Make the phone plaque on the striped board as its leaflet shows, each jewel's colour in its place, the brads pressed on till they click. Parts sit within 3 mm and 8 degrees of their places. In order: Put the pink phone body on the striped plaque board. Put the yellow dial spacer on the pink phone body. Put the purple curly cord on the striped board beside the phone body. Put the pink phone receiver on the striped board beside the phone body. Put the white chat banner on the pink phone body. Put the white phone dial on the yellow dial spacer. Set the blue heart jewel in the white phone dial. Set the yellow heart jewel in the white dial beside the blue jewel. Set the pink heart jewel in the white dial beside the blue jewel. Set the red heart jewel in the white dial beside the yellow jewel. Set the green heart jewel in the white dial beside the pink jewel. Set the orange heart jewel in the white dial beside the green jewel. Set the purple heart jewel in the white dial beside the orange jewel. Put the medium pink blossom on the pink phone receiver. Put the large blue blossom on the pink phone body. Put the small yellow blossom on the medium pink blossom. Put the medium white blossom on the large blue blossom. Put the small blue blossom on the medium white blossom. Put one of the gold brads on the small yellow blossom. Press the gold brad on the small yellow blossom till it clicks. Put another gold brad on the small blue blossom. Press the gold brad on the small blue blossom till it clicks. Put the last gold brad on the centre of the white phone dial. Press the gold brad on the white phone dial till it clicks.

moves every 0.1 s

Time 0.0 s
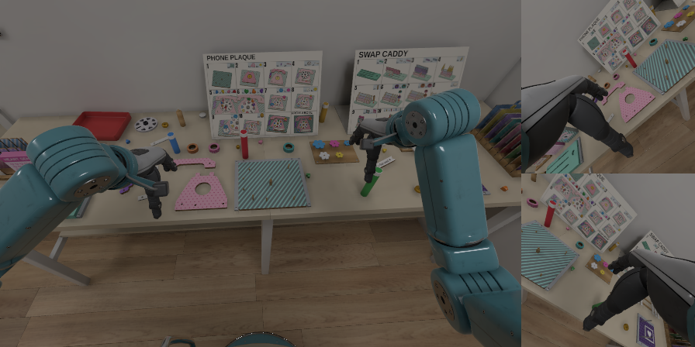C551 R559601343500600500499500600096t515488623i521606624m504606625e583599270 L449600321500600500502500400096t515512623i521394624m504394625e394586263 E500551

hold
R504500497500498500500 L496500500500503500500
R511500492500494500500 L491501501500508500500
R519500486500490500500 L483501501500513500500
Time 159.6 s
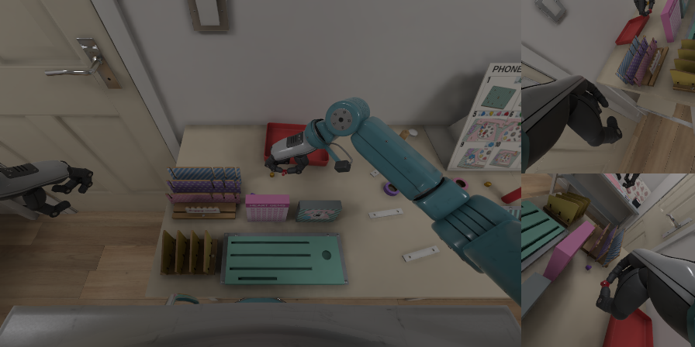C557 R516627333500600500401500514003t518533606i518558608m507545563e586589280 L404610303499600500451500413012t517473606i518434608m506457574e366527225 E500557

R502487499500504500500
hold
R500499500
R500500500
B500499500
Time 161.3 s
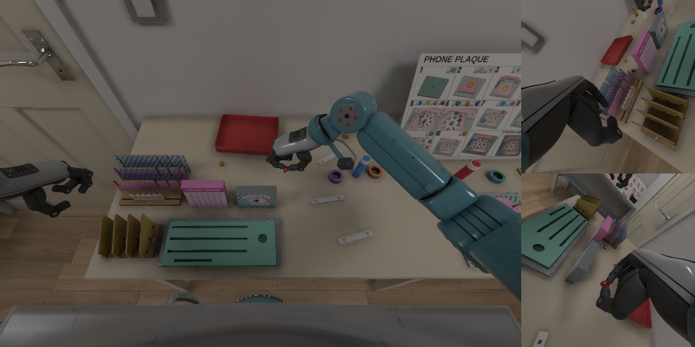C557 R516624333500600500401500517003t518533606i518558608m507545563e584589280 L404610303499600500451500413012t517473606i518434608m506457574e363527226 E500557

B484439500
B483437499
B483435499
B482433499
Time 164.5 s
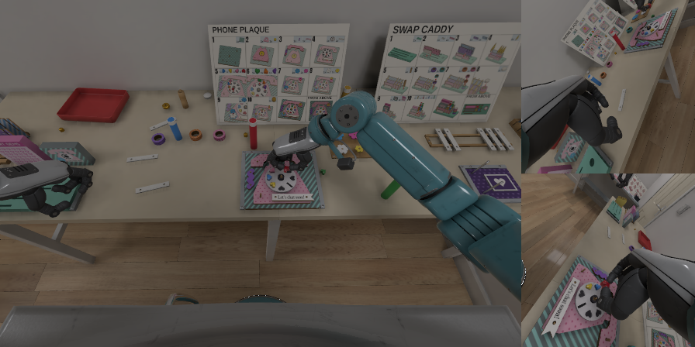C557 R516624333500600500402500518003t518533606i518558608m507545563e587589280 L404610303499600500451500413012t517473606i518434608m506457574e366527225 E500557

R500511499500507500500
R499515499500513500500
R499517498500517500500
R499518498501521500500
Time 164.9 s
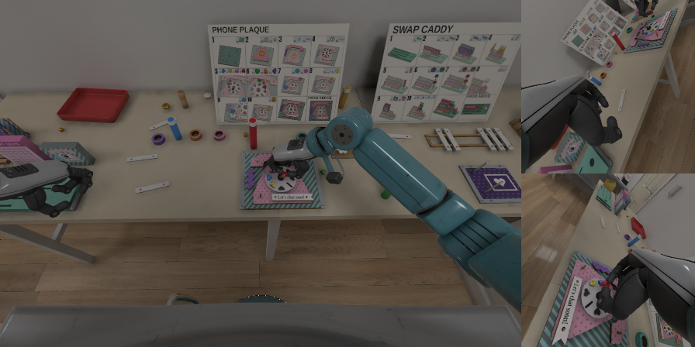C557 R516631332500600500407500537003t518533606i518558608m507545563e587592275 L404610303499600500451500413012t517473606i518434608m506457574e366527225 E500557

R499519498501524500500
R499519498500522501500
R499518498500519500500
R499517498500514500500
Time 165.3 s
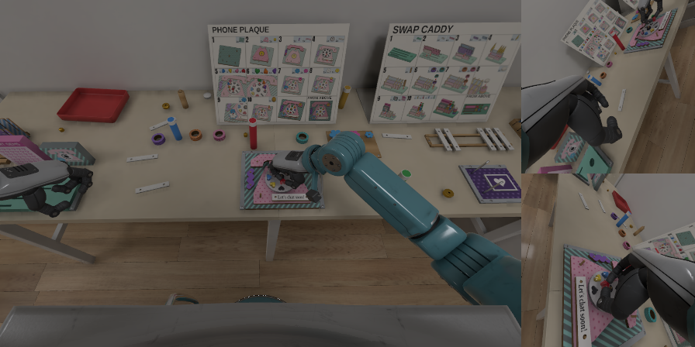C557 R516638332500600500421500562003t517533606i518558608m507545563e585598267 L404610303499600500451500413012t517473606i518434608m506457574e366527225 E500557

R499515499501509500500
R500509500
hold
R500500500500501500500
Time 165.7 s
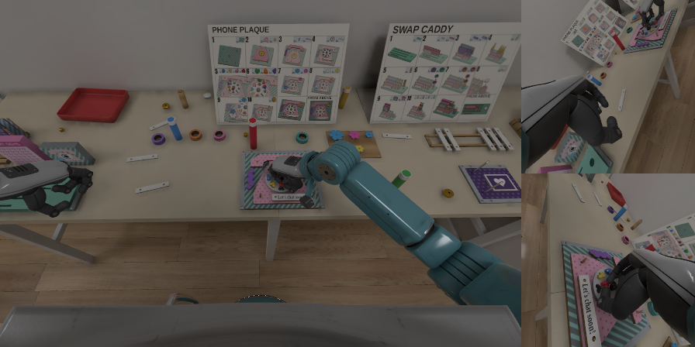C557 R515642331500600501427499568003t517533606i518558608m507545563e584600264 L404610303499600500451500413012t517473606i518434608m506457574e366527225 E500557

hold
R500500500500500500500
hold
R499502500500501500500
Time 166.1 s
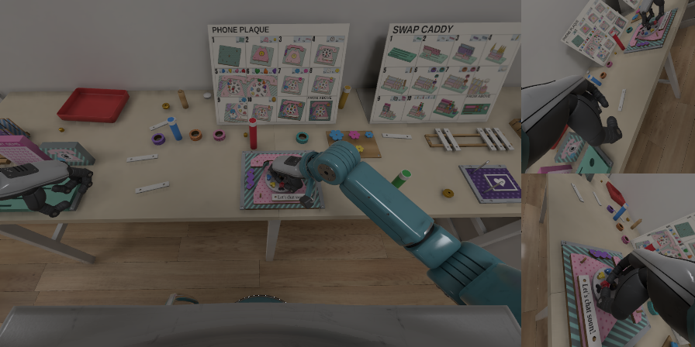C557 R515642331500600501427499569003t517533606i518558608m507545563e584600264 L404610303499600500451500413012t517473606i518434608m506457574e366527225 E500557

R499504500500502500500
R500505500500502500500
R500506500
R500506500
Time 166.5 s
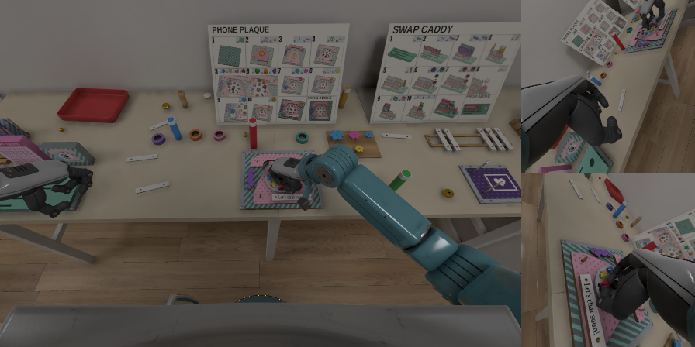C557 R515644331499600501429499570003t517533606i518558608m507545563e583601264 L404610303499600500451500413012t517473606i518434608m506457574e366527225 E500557

R500506499
R500505500
R500504500
hold
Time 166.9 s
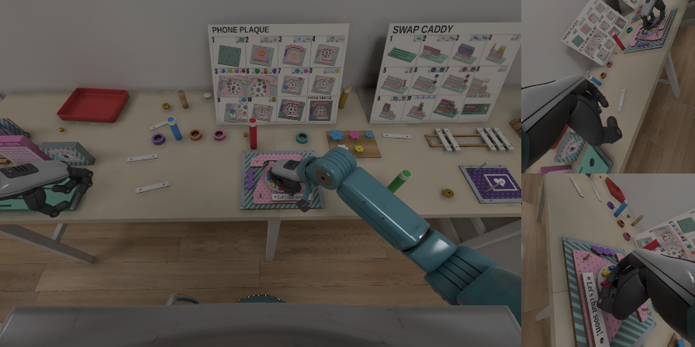C557 R515646331499600501429499570003t517533606i518557608m507545563e583601263 L404610303499600500451500413012t517473606i518434608m506457574e366527225 E500557

hold
hold
Rt501503499i501495498
hold
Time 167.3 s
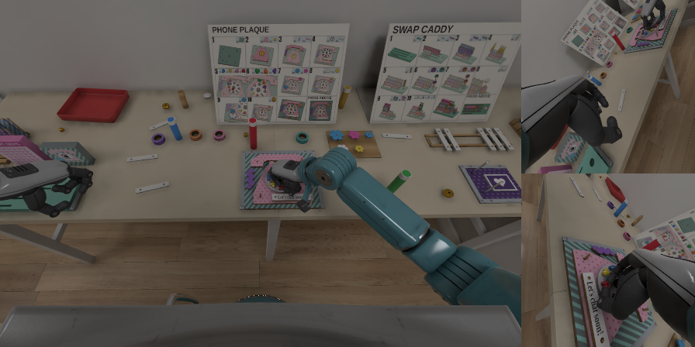C557 R515646331499600501429499570003t517533607i518558608m507545563e583601263 L404610303499600500451500413012t517473606i518434608m506457574e366527225 E500557

hold
Rm500500501
Rt500502499i501497498
Rt500501500i500499500m500500499
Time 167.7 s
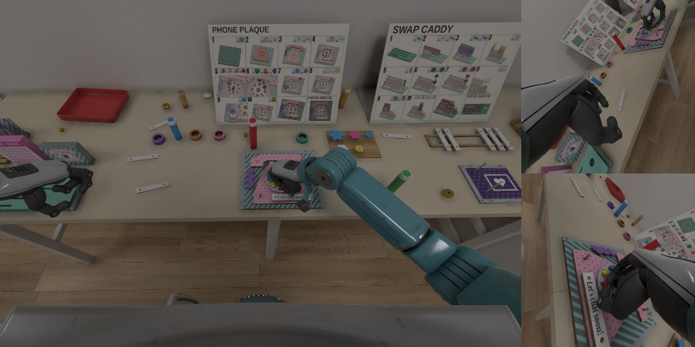C557 R515646331499600501429499570004t518533607i519558608m507545563e583601263 L404610303499600500451500413012t517473606i518434608m506457574e366527225 E500557

Rt500499500i500501500m500500499
Rt500498500i500502500
Rt500497501i500502500
Rt500496501i500503500
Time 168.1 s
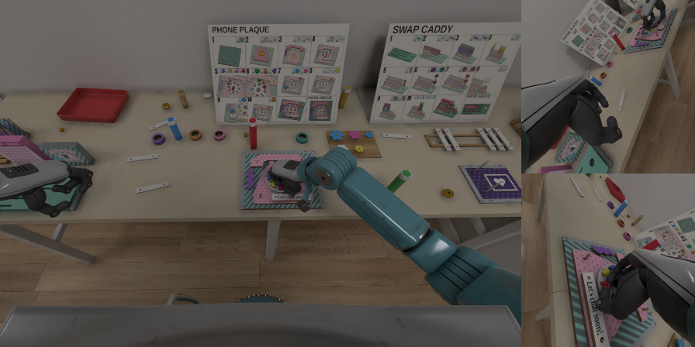C557 R515646331499600501429499570007t518530607i518559608m507545562e583601263 L404610303499600500451500413012t517473606i518434608m506457574e366527225 E500557

Rt500496500i499504500
Rt500499499i499504500
Ri499504500
hold
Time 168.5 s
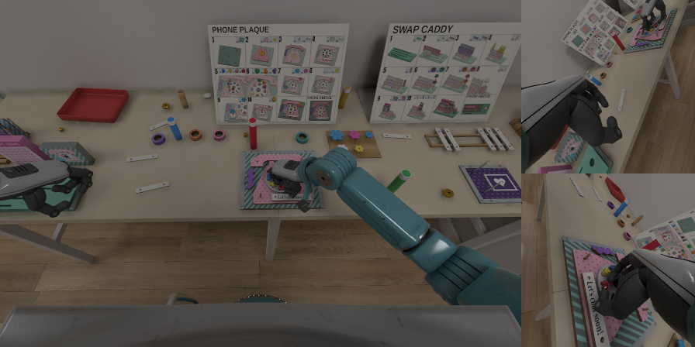C557 R515646331499600501429499570011t518528607i518563607m507545562e583601263 L404610303499600500451500413012t517473606i518434608m506457574e366527225 E500557

R499498500
R500494500
R501489500500498500500
R503487499500493500500t500501500m500499504
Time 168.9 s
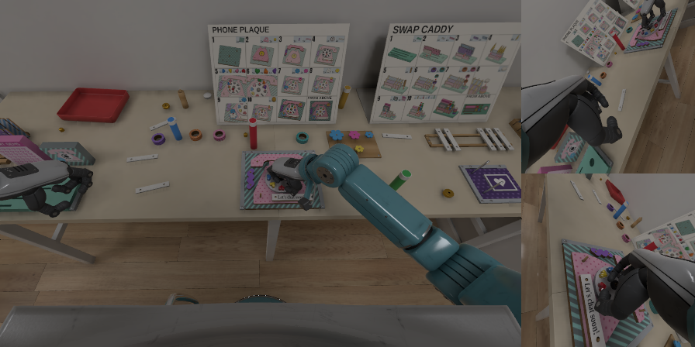C557 R515643331499600501427499568011t518529607i518565608m507545562e584601264 L404610303499600500451500413012t517473606i518434608m506457574e366527225 E500557

R506488498500487500500t500498500i500503500m500499506
R509491497500480500500i500502500m500500507
R510493496500475500500i500502500m500500506
R512494496500471500500m500500506
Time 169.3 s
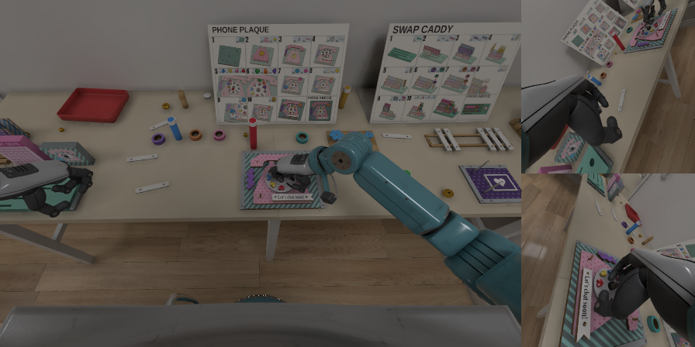C557 R519639330500600501410499543014t518527607i517567608m507544571e590596268 L404610303499600500451500413012t517473606i518434608m506457574e366527225 E500557

R513494495499469500500
R513494495499469500500
R512494495500470500500
R513495495500470500500
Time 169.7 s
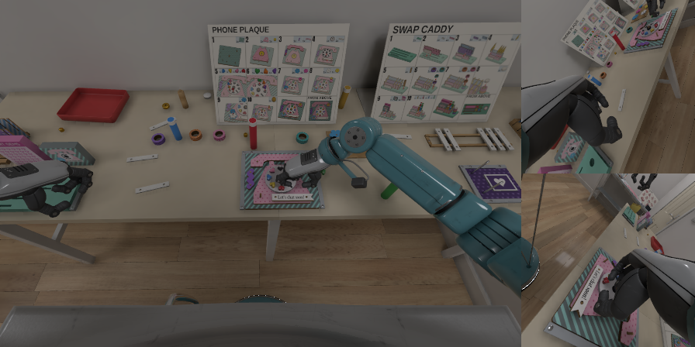C557 R524637327499600501400499499014t518527607i517567608m507544574e593589275 L404610303499600500451500413012t517473606i518434608m506457574e366527225 E500557

R513495495500469500500
R512494495499469500500
R511494496499471499500
R510494497500475499500
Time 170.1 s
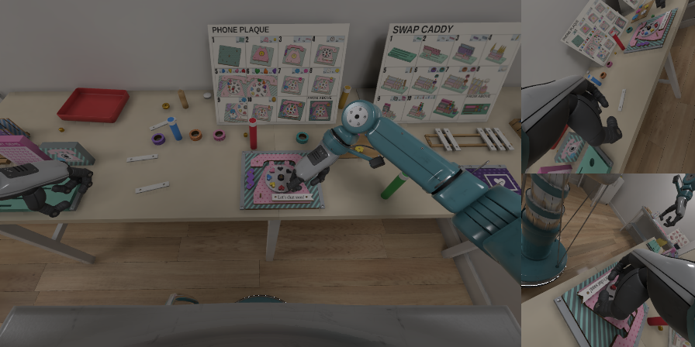C557 R530634325499600500410499457014t518527607i517567608m507544574e591585281 L404610303499600500451500413012t517473606i518434608m506457574e366527225 E500557

R509494497500479500500
R507494497500484500500
R504496498500490499500
R501498499500495499500
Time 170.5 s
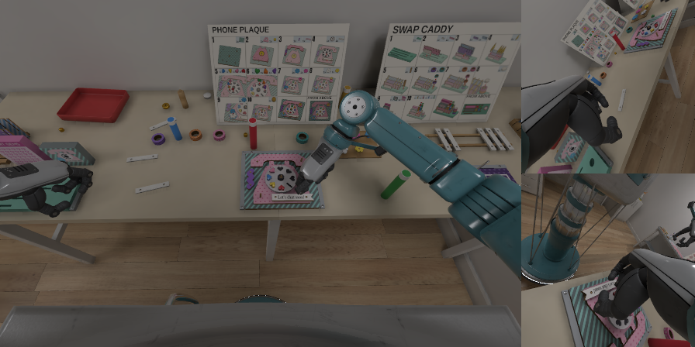C557 R532632325499600500421500439014t518527607i517567608m507544574e590582285 L404610303499600500451500413012t517473606i518434608m506457574e366527225 E500557

hold
R500500500
hold
B503499500
B514495501
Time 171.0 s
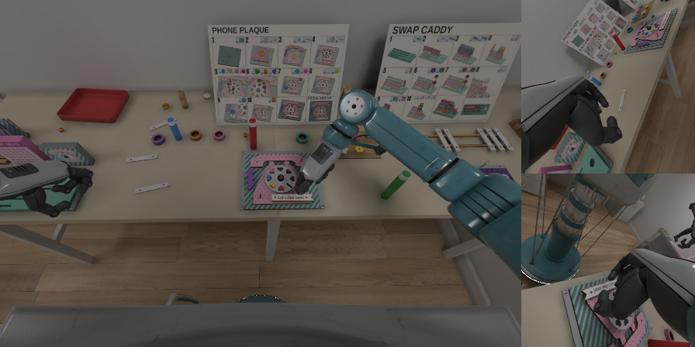C557 R532632325500600500421500438014t518527607i517567608m507544574e589582285 L404610303499600501451500413012t517473606i518434608m506457574e366527226 E500557

B529489503
B541485504
B546483505
B543484505
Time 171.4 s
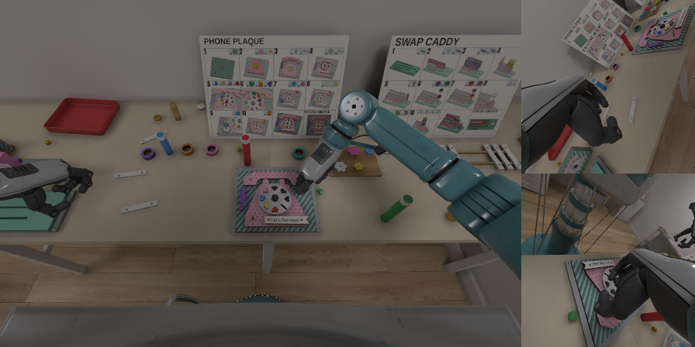C558 R532632324500600500421500439014t518527607i517567608m507544574e588582282 L404610303499600500451500413012t517473606i518434608m506457574e364527223 E500557

B533487503
B518493501
hold
hold
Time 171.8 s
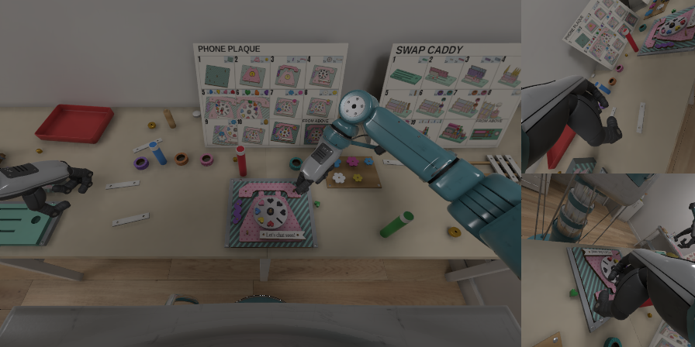C557 R532632324500600500421500439014t518527607i517567608m507544574e589582285 L404610303499600500451500413012t517473606i518434608m506457574e366527226 E500557

hold
hold
hold
hold
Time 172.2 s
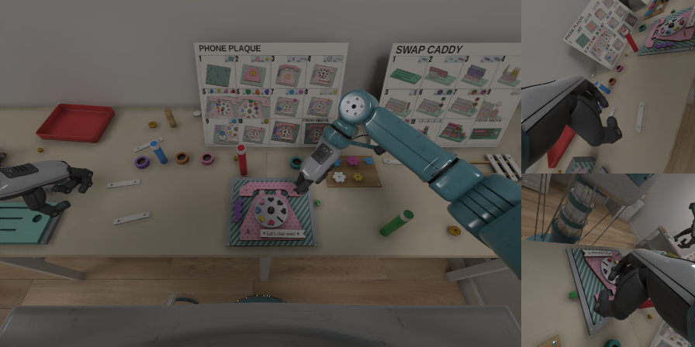C557 R532632324500600500421500439014t518527607i517567608m507544574e589582285 L404610303499600500451500413012t517473606i518434608m506457574e365527225 E500557

hold
R502501499500496500500
R504502498500491500500
R505504497500486500500
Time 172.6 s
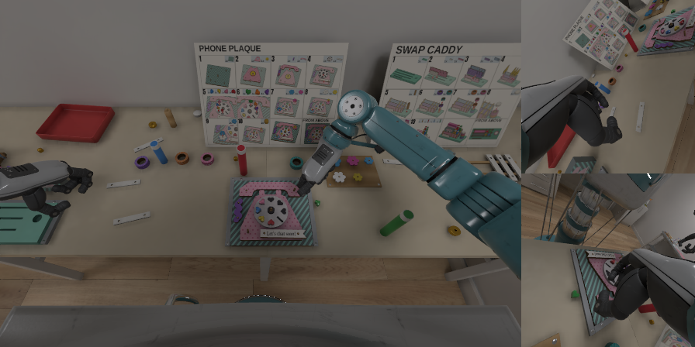C557 R533633324500600500427500432014t518527607i517567608m507544574e589581286 L404610303499600500451500413012t517473606i518434608m506457574e366527225 E500557

R507505496500482500500
R509507495500478500500
R509508495500475500500
R509509495500477499500
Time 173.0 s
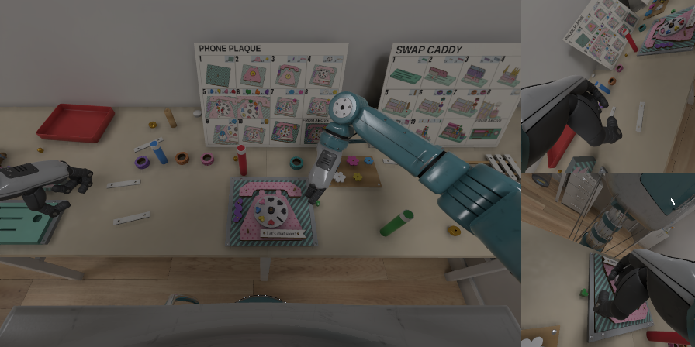C557 R537636322499600500453500412014t518527607i517567608m507544574e585580288 L404610303499600500451500413012t517473606i518434608m506457574e366527225 E500557

R508509496500480499500
R506510497500485500500
R504510498500490500500
R502507499
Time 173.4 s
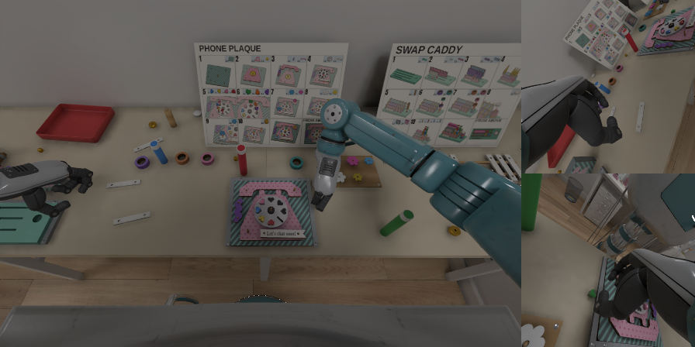C557 R539640321499600500470500405014t518527607i517567608m507544574e582580290 L404610303499600500451500413012t517473606i518434608m506457574e366527225 E500557

hold
hold
hold
R500501500500499500500
R500504500
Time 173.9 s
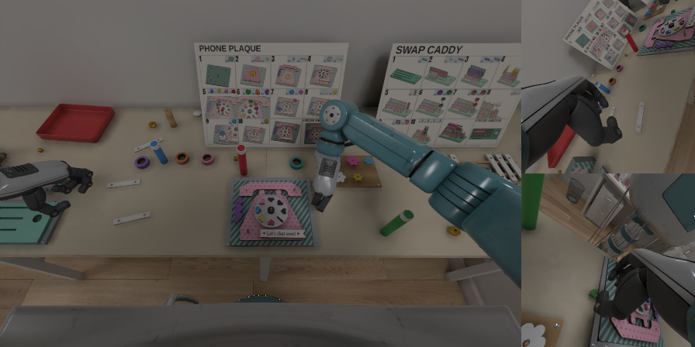C557 R539641321500600500472500404014t518527607i517567608m507544574e582580290 L404610303499600500451500413012t517473606i518434608m506457574e366527225 E500557

R500505500
R500506500
R501506500500499500500
R501506500
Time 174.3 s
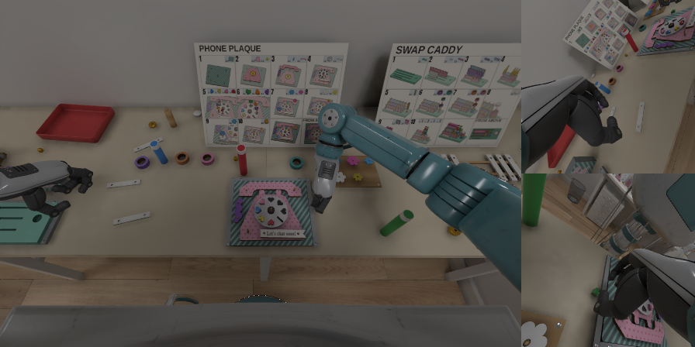C557 R539643321500600500473500404014t518527607i517567608m507544574e581580290 L404610303499600500451500413012t517473606i518434608m506457574e366527225 E500557

R501506500
R500506500
R500506500
R500506500
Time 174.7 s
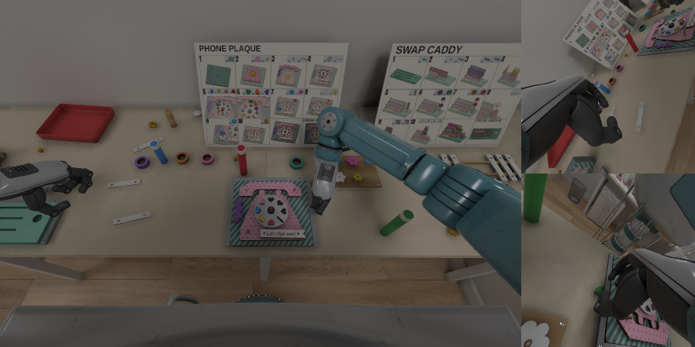C557 R540646321500600500473500404014t518527607i517567608m507544574e580581290 L404610303499600500451500413012t517473606i518434608m506457574e366527225 E500557

R500506500
R500506500
R500506500
R500505500
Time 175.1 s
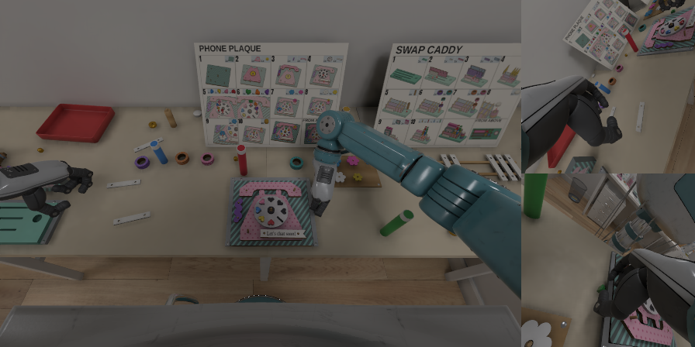C557 R540648321500600500473500404014t518527607i517567608m507544574e579582290 L404610303499600500451500413012t517473606i518434608m506457574e366527225 E500557

R500505500
R500506500
R500506500
R500505500
